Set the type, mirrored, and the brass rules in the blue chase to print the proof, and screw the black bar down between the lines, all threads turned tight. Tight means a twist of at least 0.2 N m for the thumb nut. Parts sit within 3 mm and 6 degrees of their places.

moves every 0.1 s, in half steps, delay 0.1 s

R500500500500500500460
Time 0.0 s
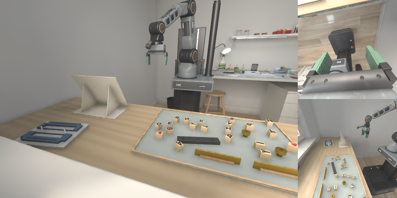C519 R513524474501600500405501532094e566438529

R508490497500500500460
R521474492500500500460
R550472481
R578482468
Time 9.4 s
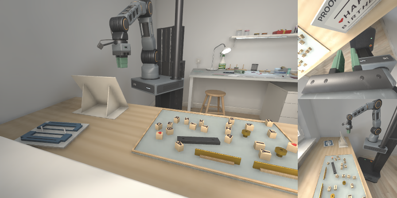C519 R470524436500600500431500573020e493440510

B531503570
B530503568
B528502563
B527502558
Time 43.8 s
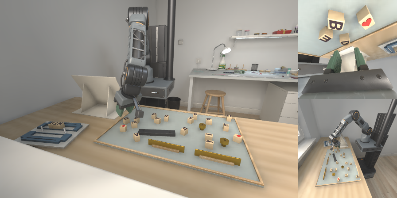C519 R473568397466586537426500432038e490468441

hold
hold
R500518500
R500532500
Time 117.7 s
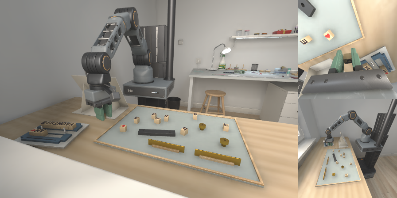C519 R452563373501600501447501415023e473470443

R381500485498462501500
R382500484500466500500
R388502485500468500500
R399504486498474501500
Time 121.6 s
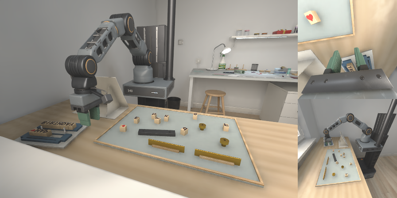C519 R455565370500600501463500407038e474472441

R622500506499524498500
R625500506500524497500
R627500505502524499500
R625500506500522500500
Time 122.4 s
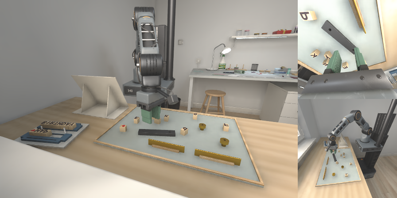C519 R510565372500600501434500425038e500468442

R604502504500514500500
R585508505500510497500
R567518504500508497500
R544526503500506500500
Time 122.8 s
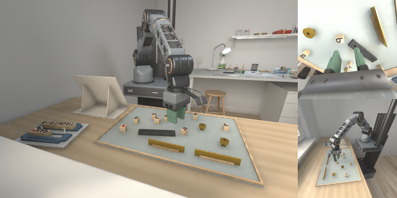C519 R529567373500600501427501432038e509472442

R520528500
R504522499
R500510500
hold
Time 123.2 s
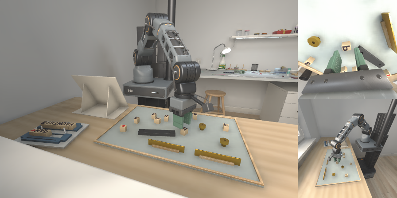C519 R532571373500600501426500432038e511475440

hold
hold
R500512500499500498500
R500524500
R500524500
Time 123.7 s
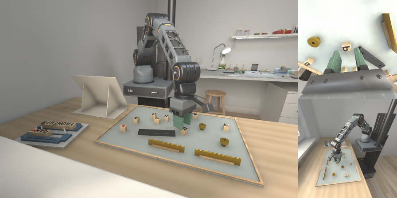C519 R532573373500600500426500432038e511476440

R500514500500500500462
R500504500
R500502500
hold
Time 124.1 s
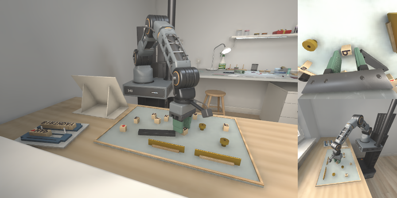C519 R532576373500600500426501432030e511477439

hold
hold
R500496500
R500476500
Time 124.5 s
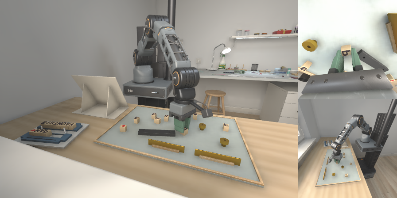C519 R532576373500600500426501432023e511477439

R496454501500504500500
R472440498500516500500
R443438496500528500500
R412458494500544500500
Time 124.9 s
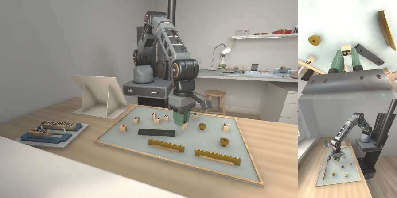C519 R528565373500600500421500439023e507469443

R388482495500556500500
R377498493503566500500
R374500492503574500500
R377500493500578500500
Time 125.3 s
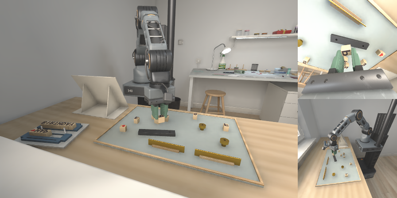C519 R503562372501600501402501480023e495467443

R375500494498582501500
R375500494501584502500
R375500491501586502500
R377500493500586500500
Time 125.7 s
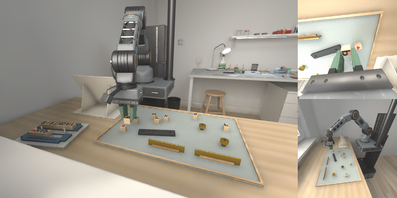C519 R476562370501600501409500542023e482468442

R378500494500586500500
R377502493498584501500
R375500491500580503500
R377500493501574502500
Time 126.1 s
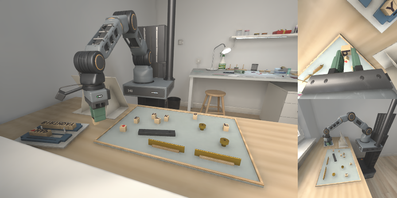C519 R449562369501600500453500588023e469474441

R382500494500566500500
R394502493498554501500
R405506495498544501500
R426516497500532500500
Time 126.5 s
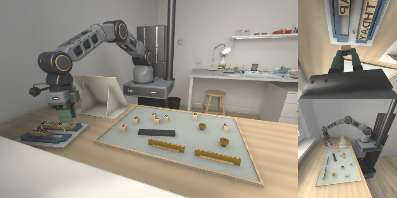C519 R423562368501600500499500600023e457486439

R449524497500522500500
R473530497500514503500
R489528498
R499516498500502500500
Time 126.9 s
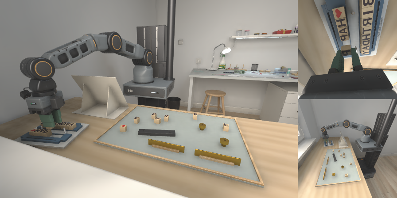C519 R414567367501600500514499599023e454494438

R500504500
hold
hold
R498516501500498500500
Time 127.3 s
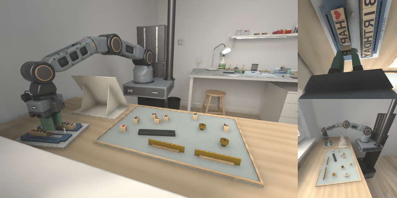C519 R414569367501600500515499599023e453496438

R497532500
R497528500
R499514498498500501500
R499508498
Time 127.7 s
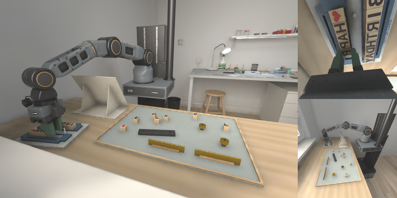C519 R413574367500600500514500599023e453499437

R500508500
R500506500
hold
hold
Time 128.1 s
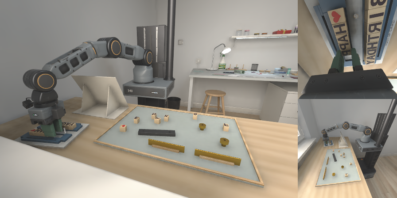C519 R413575367500600500514500599023e453500437

R500500500500500500510
R500500500500500500505
hold
hold
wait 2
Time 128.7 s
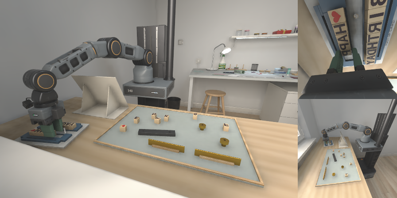C519 R413575367500600500514500599028e453500437

R503488500500498500500
R504466502500496500500
R524452505500490500510
R559454514500482500500
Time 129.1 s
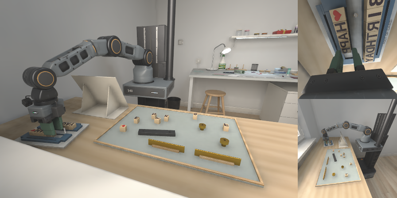C519 R414570367500600500511500599028e454493438

R594466524500474500500
R613484530500468500500
R620496530502462499500
R623500530502456499500
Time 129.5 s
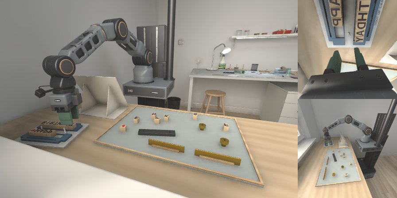C519 R432565372500600499494501600038e463477441

R623500530502454499500
R625500530502452499500
R625500530502452499500
R623500530500452500500
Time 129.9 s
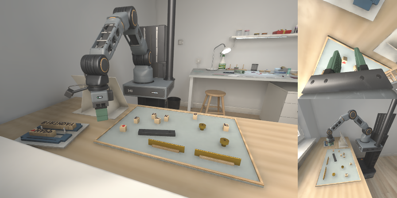C519 R459564378500600500460500592038e476465445

R620500530500454500500
R620500530502458499500
R616502527502462499500
R602504525502468499500
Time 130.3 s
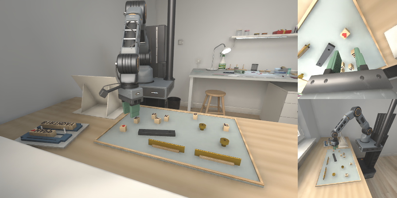C519 R486564385500600500431499572038e489459449

R586508520502476499500
R568518515499484498500
R544526510499490498500
R521528505502494499500
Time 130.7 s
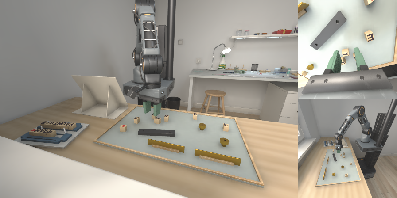C519 R507567390500600500418500557038e499459450

R507522500
hold
hold
hold
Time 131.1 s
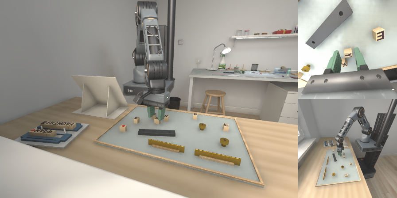C519 R508571390500600501417499555038e499461448

hold
R498518501
R498532501
R500528500
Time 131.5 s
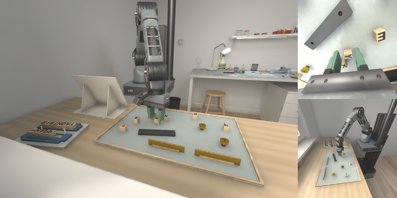C519 R508575390500600501417499555038e499462447

R500514500497498500462
hold
R500502500500500500500
hold
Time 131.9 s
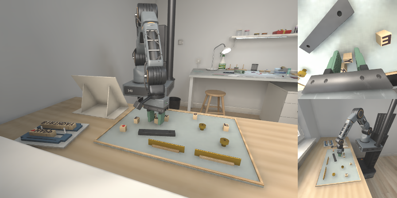C519 R508577390500600500416500555030e500463446

hold
hold
R500496500
R500478500
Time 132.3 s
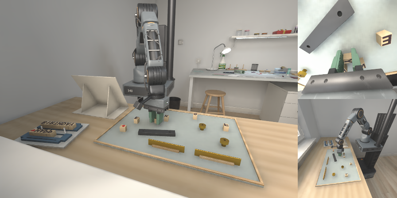C519 R508577390500600500416500555023e500463446

R496454501500498500500
R471438494500484500500
R442436485500466500500
R411460475500450500500
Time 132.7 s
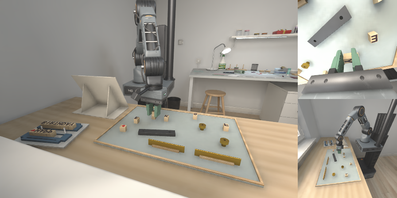C519 R502564389501600500410501543023e496457451

R389486469501436502500
R381500468501426502500
R378500467501418502500
R375500467500412503500
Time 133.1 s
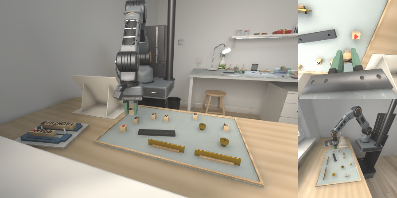C519 R477562382501600501400501490023e484461448

R377500466498408501500
R378502467500410500500
R378502467500412503500
R381502468498416501500
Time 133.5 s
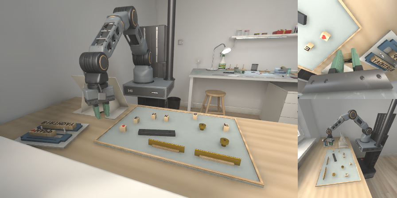C519 R449563375501600501429501429023e471469444

R383500468500422500500
R393502471498434501500
R405506475498448501500
R427516481500464503500
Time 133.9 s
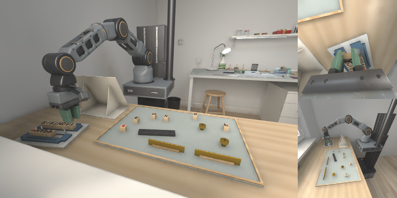C519 R426563369501600500472501404023e460483440

R444526484500474503500
R472530488500484500500
R490528497
R500518500498498501500
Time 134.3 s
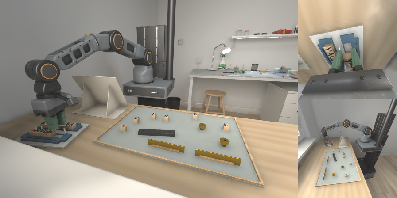C519 R418569366501600501485501401023e455493438

hold
hold
hold
R499516498
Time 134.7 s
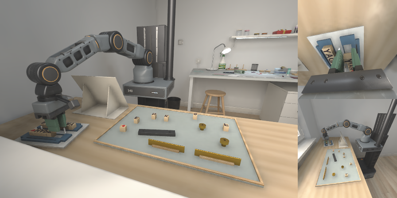C519 R418570366500600500486500401023e456493438

R497532500501500502500
R496530498
R498514497
R500508500
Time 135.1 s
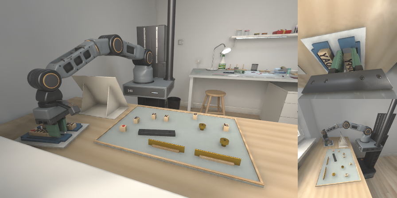C519 R418575366500600501486501401023e455497437

R500508500
R500506500
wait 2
R500500500500500500510
R500500500500500500505
hold
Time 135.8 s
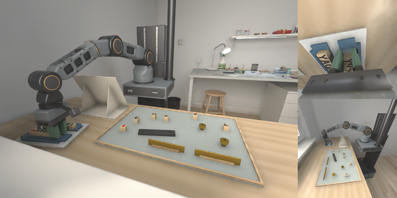C519 R418576366500600501486501401023e455498437

hold
hold
hold
R500488500500502500500
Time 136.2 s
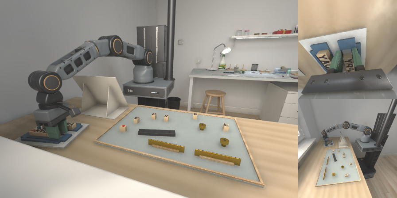C519 R418576366500600501486501401028e455498437

R500468500502504499500
R519452506502516499510
R551448513500538500500
R580460519500560500500
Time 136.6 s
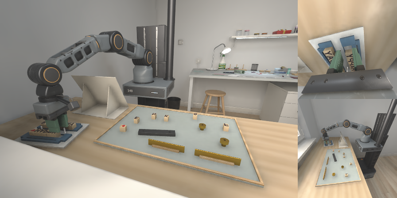C519 R423567367500600501471501404029e458488438

R596480524500576500500
R603494527500584500500
R602498525499588498500
R599500525499588498500
